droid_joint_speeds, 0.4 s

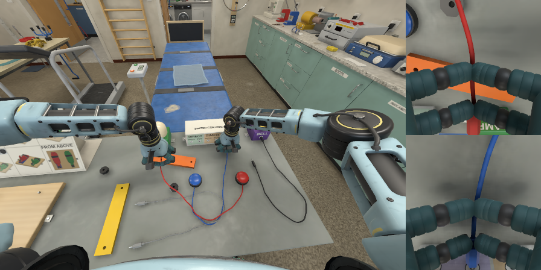R joints 90 23 -113 78 -86 66 136, 524 -104 25, 1 1 -100, -15 99 0, 0, tips 19 -6 108, 19 7 109, -19 8 109, -19 -9 108. L joints 109 51 -116 123 -86 75 167, 390 169 127, 0 0 -100, -14 99 0, 0, tips 19 4 110, 19 -7 111, -19 -6 107, -19 7 107. Torso joints 687. Base. Camera 131 3 584, 66 2 -75, 3 -100 0

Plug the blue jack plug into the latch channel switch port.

[-0.02, -0.05, 0.02, -0.12, 0.03, 0.02, -0.07, 1.00, 0.000, 0.000, 0.000, 0.000, 0.000, 0.000, 0.000, 0.000, 0.000, 0.000, 0.002, -0.002, 0.00, 0.00, 0.00, -0.01, 0.00, 0.00, -0.01, 1.00, 0.000, 0.000, 0.000, 0.000, 0.000, 0.000, 0.000, 0.000, 0.000, 0.000, 0.000, 0.000, 0.000, 0.000, 0.000, 0.000]
